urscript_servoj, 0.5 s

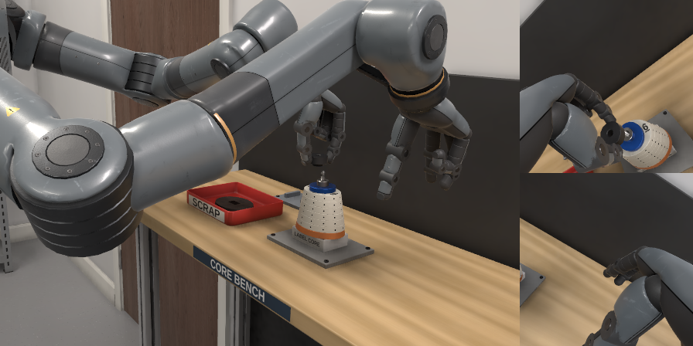R joints 40 52 -16 94 67 -77 10, 664 -272 1025, -5 16 -99, 93 36 1, 94, tips 17 -9 123, 29 102 125, 6 102 124, -13 40 67. L joints 70 15 -58 87 31 -107 90, 611 -68 1019, -1 1 -100, -92 -38 0, 15, tips 16 -22 123, 25 -63 125, 6 -45 63, -13 -42 57. Torso joints 651. Base. Camera 288 -868 1210, 26 93 -25, 96 -26 2
servoj([0.6934, 0.9026, -0.2862, 1.6333, 1.1717, -1.3370, 0.1671]) # right
rq_move(5) # right
set_thumb([0.017, -0.009, 0.123]) # right
set_index([0.029, 0.102, 0.125]) # right
set_middle([0.006, 0.102, 0.124]) # right
set_ring([-0.013, 0.040, 0.067]) # right
servoj([1.2171, 0.2602, -1.0122, 1.5107, 0.5378, -1.8590, 1.5730]) # left
rq_move(214) # left
set_thumb([0.016, -0.022, 0.123]) # left
set_index([0.025, -0.063, 0.125]) # left
set_middle([0.006, -0.045, 0.063]) # left
set_ring([-0.013, -0.042, 0.057]) # left
set_torso([0.651])
set_base([0.000, 0.000, 0.0000])

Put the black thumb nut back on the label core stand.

servoj([0.6925, 0.9021, -0.2865, 1.6333, 1.1714, -1.3366, 0.1670]) # right
servoj([1.2240, 0.2491, -1.0170, 1.4817, 0.5284, -1.8414, 1.5828]) # left
rq_move(254) # left
set_thumb([0.020, -0.041, 0.119]) # left
set_index([0.023, -0.045, 0.118]) # left
set_ring([-0.013, -0.041, 0.057]) # left
set_base([0.000, 0.000, 0.0003])
